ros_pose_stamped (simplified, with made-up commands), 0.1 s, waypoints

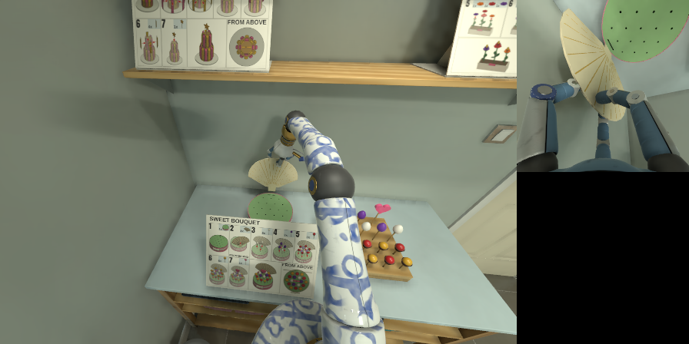R 719 158 1105, 24 20 -95, -52 85 5, 31, tips 0 -34 146, -3 -1 134, -29 18 147. Base. Camera 24 162 1628, 76 10 -64, 12 -99 0
pose: {position: {x: 0.7191, y: 0.1581, z: 1.1049}, orientation: {x: -0.262, y: 0.952, z: 0.066, w: 0.142}}
gripper: {position: 0.0314}
thumb: {thumb_x: 0.0000, thumb_y: -0.0338, thumb_z: 0.1462}
index: {index_x: -0.0030, index_y: -0.0013, index_z: 0.1344}
middle: {middle_x: -0.0292, middle_y: 0.0176, middle_z: 0.1471}
base: {forward: 0.0000, left: 0.0000, turn_left: 0.000}

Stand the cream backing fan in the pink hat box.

pose: {position: {x: 0.7188, y: 0.1601, z: 1.0949}, orientation: {x: -0.260, y: 0.954, z: 0.069, w: 0.131}}
gripper: {position: 0.0353}
thumb: {thumb_x: 0.0000, thumb_y: -0.0319, thumb_z: 0.1458}
index: {index_x: -0.0099, index_y: -0.0055, index_z: 0.1279}
middle: {middle_x: -0.0248, middle_y: 0.0209, middle_z: 0.1465}
base: {forward: 0.0000, left: 0.0002, turn_left: 0.000}
